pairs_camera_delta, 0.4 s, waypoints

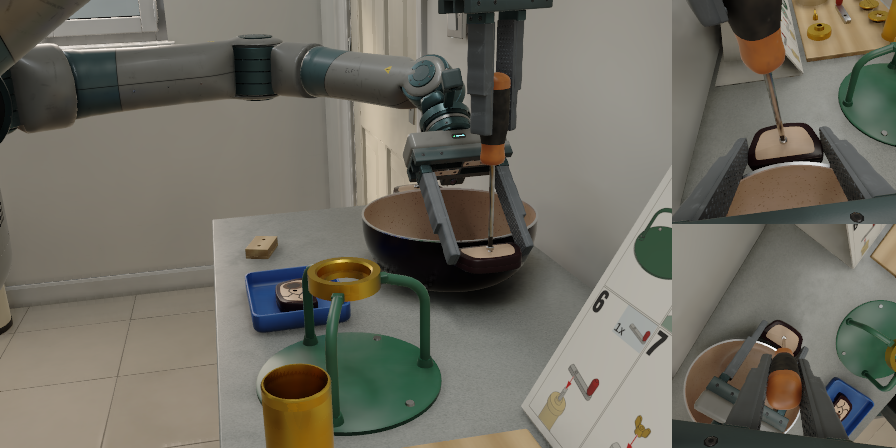R 176 -115 766, 4 95 31, -80 22 -55, 29. L 182 28 820, 18 84 -51, -98 10 -17, 81. Base. Camera 383, -4 -95 -32

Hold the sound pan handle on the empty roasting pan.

R: position x=-1 y=-5 z=+0 rotation rx=+0.9 ry=+15.0 rz=+5.0 grip=-29 | L: position x=+0 y=+0 z=+0 rotation rx=+0.2 ry=+0.3 rz=+0.1 grip=-5 | base forward=+0 left=+0 turn_left=-0.1
